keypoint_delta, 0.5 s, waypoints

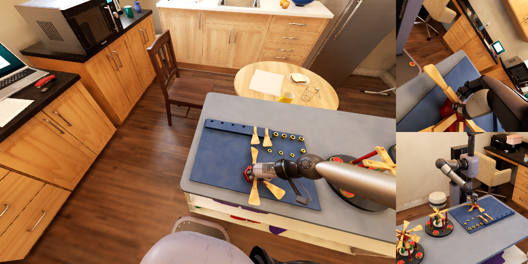R 220 550 179, 3 100 6, -96 1 26, 7, tips 12 29 104, 20 48 105, 5 48 105, -9 36 47. Base. Camera 605, 0 81 59, 100 0 0

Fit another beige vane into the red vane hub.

R500507500492500502506500498t501517494i498490496m500489495r500500500 B500500500
